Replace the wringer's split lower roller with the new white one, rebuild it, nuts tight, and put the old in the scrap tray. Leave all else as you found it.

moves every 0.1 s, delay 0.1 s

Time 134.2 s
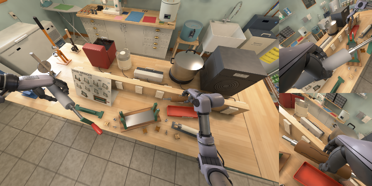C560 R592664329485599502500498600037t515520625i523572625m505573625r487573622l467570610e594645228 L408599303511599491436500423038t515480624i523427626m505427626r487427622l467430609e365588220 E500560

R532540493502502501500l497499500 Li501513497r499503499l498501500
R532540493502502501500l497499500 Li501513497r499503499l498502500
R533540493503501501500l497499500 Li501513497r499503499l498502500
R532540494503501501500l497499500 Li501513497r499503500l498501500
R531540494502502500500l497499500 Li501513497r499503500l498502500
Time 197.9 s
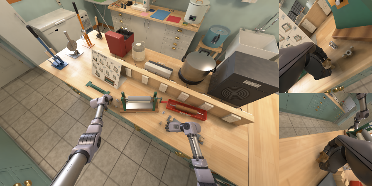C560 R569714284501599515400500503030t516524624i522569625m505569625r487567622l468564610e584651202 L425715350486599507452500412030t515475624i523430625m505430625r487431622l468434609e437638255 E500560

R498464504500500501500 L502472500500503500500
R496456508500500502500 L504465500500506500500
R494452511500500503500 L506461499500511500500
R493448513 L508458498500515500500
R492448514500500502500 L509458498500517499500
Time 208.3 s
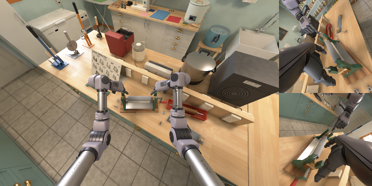C560 R541655339496598517400496501058t515496624i525593626m505543575r489540566l473537560e556634261 L461655345499597524401501489053t515499625i525405626m505457575r489460566l473463560e449635259 E500560

R535494471503504500500t500509500i499490500 L467493519502483500500t500489500i499510500
R538502469503503501500i499489500 L463501522503482500500t500488500i499511500
R536516470503504501500t500502498i499489500 L466514520503482500500t500488500i499511500
R530530475503504501500t500505499i499489500 L475526514503482500500t500489500i499511500
R520541482504504500500t500508500i499490500 L484537509503481501500i499511500
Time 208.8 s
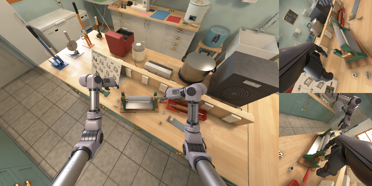C560 R557660326497597523400495508041t515505624i523578626m505543575r489540566l473537560e576644242 L446659354492596526408503461030t515483625i523420626m505457575r489460566l473463560e439635259 E500560

R512548489504504500500t500510500i500495500 L491546505503481501500t500501500i500502500m500500499
R505550496503504500500t500511500i500497500 L497550502503482501500t500496499i499506499m500500497r500500498l500499498
R501551499503504500500t500510500 L500552501503483500500t500502500i500502500m500500499r500500499l500499500
R500552499504504500500t500499500i500496499m500500499 L502554500503483500500t500497500i500504500m500500501r500500501
R499552499504504500500t500503499i499492498m500500497r500501498l500501498 L502555499503482501500t500498500i500503500m500500501r500500501l500500501
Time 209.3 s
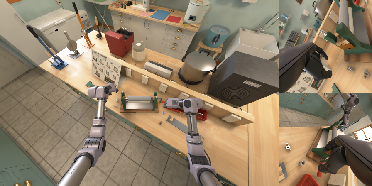C560 R560686323498596529401494515024t515518624i523572626m505543575r489540566l473537560e575649230 L443685356483595526426505433023t515480624i523427626m505457573r489460565l473462559e444642250 E500560

R500548499504503500500t500501500i500499500m500500499r500501500l500501500 L503551498503483501500t500499500i500501500m500500501
R499543500503503500500t500501500m500500501 L502545499503486501500t500499500
R499534500502502500500t500504500i500499500m500500501r500499500l500499500 L502537499503489501500
R499523500502501500500t500503500i500502500m500500501r500499501l500499500 L502525500502492500500
R500512500 L502514500501496500500
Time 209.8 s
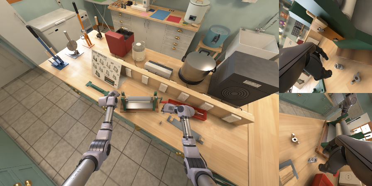C560 R560707323499594533402493519020t515521624i522568625m505543574r489540566l473537559e572650227 L443706356476594524444507417021t515478624i523429626m505457574r489460566l473462559e450643248 E500560

R500504500
hold
hold
hold
hold
R500507500500501500500 L501507500500499500500
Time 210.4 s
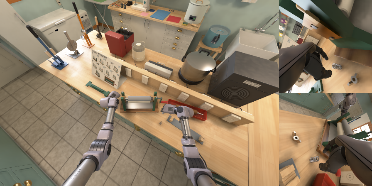C560 R560708323499594534402493519021t515522624i523571625m505543574r489540566l473537559e572651227 L443707356476594525445508417021t515478624i523429626m505457574r489460566l473462559e450643248 E500560

R499513500501501499500 L501514500
R499516500 L500517499499499500500
R499515500 L500515500
R500512501 L500512500
R500510500 L500509500
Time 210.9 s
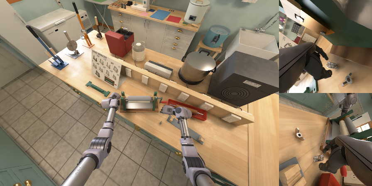C560 R560715323500594535402493519021t515522624i523571625m505543574r489540566l473537559e571650228 L443715356476594523446507416021t515478624i523429626m505457574r489460566l473462559e450641251 E500560

L500506499
L500502500
R500500500
hold
Rt500501500i500499500 Lt500499500i500502500
Rt500505500i500496500 Lt500495500i500505500
Rt499508500i499492500 Lt500492500i499508500
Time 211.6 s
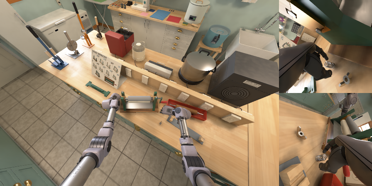C560 R560716323500594535402493520020t515522624i523571625m505543574r489540566l473537559e570650229 L443716355476594523446507416020t515478624i523429626m505457574r489460566l473462559e450641252 E500560

Rt500510500i499490500 Lt500489500i499510500
Rt500508500i499492500 Lt500494500i500506500
Rt501504499i500496499m500500499r500500499 Lt500496499i499505499m500500499r500500499l500500499
Rt501507498i500493497m500500497r500500497l500501498 Lt501493498i500509497m500500497r500500497l500500497
Rt501510497i499490496l500500497 Lt501490497i499511496
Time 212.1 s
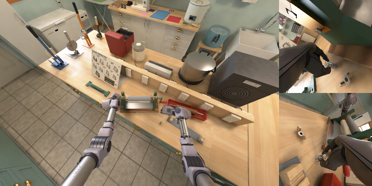C560 R560716323500594535402493520007t515531624i522562626m505543574r489540566l473537559e570650229 L443716355476594523446507416007t515469624i522438626m505457574r489460566l473462559e450641252 E500560

R500499500i499491497m500500497r500500497 Lm500500497r500500497
R500495500t501510497i499491497m500500497r500500497l500500498 L500496500t501489497i499510497m500500497r500500497l500500498
R500491500t502510497m500500497r500500497l500500498 L500491500t502489497m500500497l500500498
R500484500m500500497r500500497l500500498 L500485500m500500497r500500497l500500498
R500477500m500500497r500500497l500500498 L500479500m500500497r500499497l500500498
